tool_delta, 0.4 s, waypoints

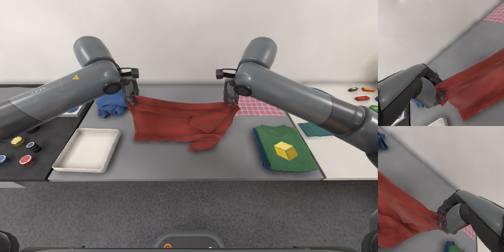R 151 383 437, 1 99 -15, 0 15 99, 0, tips 16 42 122, 25 59 126, 6 58 126, -13 51 121. L -211 380 440, 0 99 -14, 0 -14 -99, 0, tips 18 -43 121, 25 -58 124, 6 -58 124, -13 -53 121. Base. Head 0 50. Camera 1333, 0 77 64, 100 0 0

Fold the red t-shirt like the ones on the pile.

R501542524505500500500t505529485i498477490m500486493r500499499 L500458525495500500500t504474486i498519492m500510495r500500500 B500500500
